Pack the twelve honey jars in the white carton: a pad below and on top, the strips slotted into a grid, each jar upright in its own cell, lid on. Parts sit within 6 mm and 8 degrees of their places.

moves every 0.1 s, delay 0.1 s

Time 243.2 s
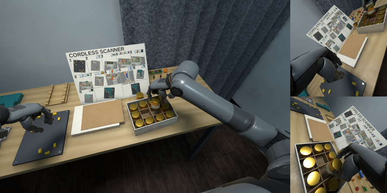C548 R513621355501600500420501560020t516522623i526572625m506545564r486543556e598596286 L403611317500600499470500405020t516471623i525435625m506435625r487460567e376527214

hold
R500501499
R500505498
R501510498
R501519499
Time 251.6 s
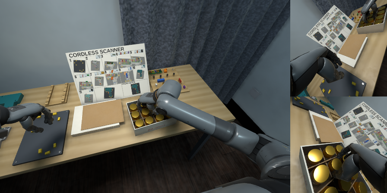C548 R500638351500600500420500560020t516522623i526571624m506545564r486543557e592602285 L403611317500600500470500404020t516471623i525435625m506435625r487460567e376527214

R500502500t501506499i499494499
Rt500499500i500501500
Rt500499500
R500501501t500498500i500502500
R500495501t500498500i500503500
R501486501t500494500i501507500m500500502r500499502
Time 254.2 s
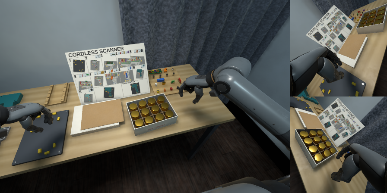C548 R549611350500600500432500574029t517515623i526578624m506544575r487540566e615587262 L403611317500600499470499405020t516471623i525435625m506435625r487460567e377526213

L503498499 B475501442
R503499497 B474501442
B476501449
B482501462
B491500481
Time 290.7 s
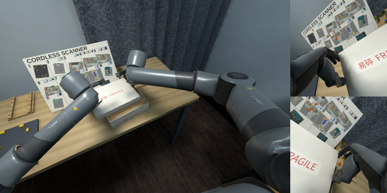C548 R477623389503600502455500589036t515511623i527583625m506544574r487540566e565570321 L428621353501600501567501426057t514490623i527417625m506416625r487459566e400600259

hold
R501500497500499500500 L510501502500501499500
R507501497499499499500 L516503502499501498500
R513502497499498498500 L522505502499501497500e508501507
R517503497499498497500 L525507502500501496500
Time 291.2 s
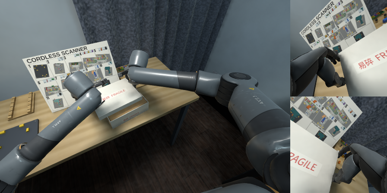C548 R481624389506600501456502590036t515511623i527583625m506544574r487540566e568570320 L432622353502600500567498426057t514490623i527417625m506416625r487459566e402601261

R515505497 L523508502500501497500
R510507496499498499500 L518508501500501498500
R505507496 L513507501
R501506496 L510506501
R500504496 L508504501
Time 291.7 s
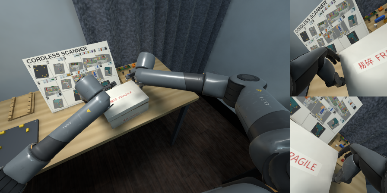C548 R488627389508600500455504589036t515511623i527584625m506544574r487540566e572571319 L439627353505600499567496426057t514490623i527417625m506416625r487459566e405603262

R500503495500499501500 L508502500
R499504495501499502500 L507501500501501501500
R497506496501498504500 L505502501502501503500
R495506496 L503503502
R494505497500498502500 L502503502501501501500
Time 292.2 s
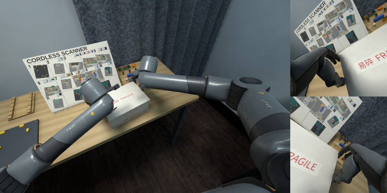C548 R490630389505600501456501590036t515511623i527584625m506544574r487540566e575572317 L441628353502600501567499426057t514490623i527417625m506416625r487459566e406603263

R494504497500499502500
L503502501500501500500
hold
hold
R495504496e498498502 L503503502
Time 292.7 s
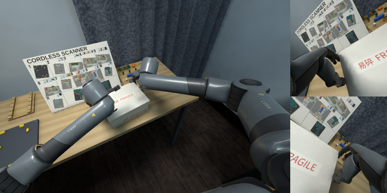C548 R489631389503600502456500590036t515511623i527583625m506544574r487540566e575573317 L441629353500600501567501426057t514490623i527417625m506416625r487459566e406604263

R495507496 L503506502
R494510497 L503508502
R494512496499498499500 L503509502
R495509497 L503509501
R496505496 L504506500
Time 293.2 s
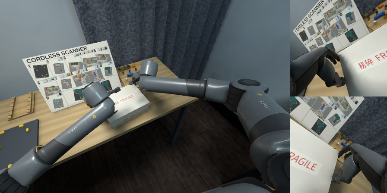C548 R490635389504600501456500590037t515511623i527584625m506544574r487540566e575574316 L441633353500600501568500426058t514490623i527416625m506416625r487459566e406604261

R496503495 L504503500
R497504496 L504503501
hold
hold
hold
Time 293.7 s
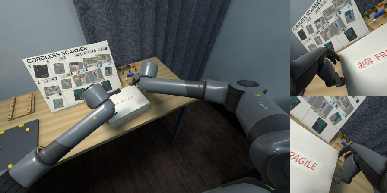C548 R490636389504600501456500590037t515511623i527585625m506544574r487540566e574575317 L440634353501600501568500426058t514490623i527415625m506416625r487459566e406605261

R497501497 L503500500
R499501498 L501500499
R502500500 L498499497
R506498502 L495497495
R509492503 L493492492
R511484503t500498500m500500501r500500501 L492485489t501501500m500499500r500500501e490495494
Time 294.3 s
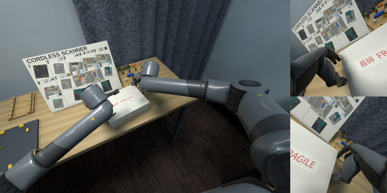C548 R491635390503600501455500589037t517510623i527584625m506544574r487540566e575574316 L439633352501600501567500426059t516490623i527415625m506416625r487459566e405605259

R514476499 L495477486e490495495
R517469494 L498470482t500501500e492496496
R521463488 L504464475e495498497
R523461483 L507461472e497498499
R519469485 L507468476
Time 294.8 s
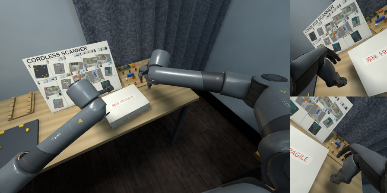C548 R502618386503600502454500589039t517508623i527584625m506544575r487540567e588565313 L439615340501600502567501426060t517491624i527415625m506415625r487459567e400603257

R513479490 L505479484
R506490495499500500500 L502491493
L500498498
hold
L500500500
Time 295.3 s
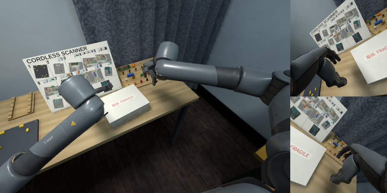C548 R505612383503600502454500589039t517508623i527584625m506544575r487540567e592561311 L440610335501600501567500426060t517491624i527415625m506415625r487459567e401603257

hold
hold
hold
hold
hold
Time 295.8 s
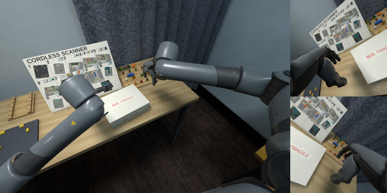C548 R505612383503600501454500589039t517508623i527584625m506544575r487540567e592561311 L440610335501600501567500426060t517491624i527415625m506415625r487459567e401603257

hold
hold
hold
hold
hold
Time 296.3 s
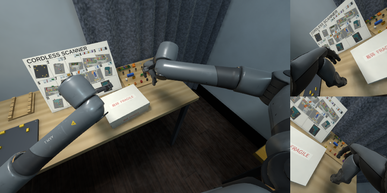C548 R505612383503600501454500589039t517508623i527584625m506544575r487540567e592561311 L440610335501600501567500426060t517491624i527415625m506415625r487459567e401603257

done
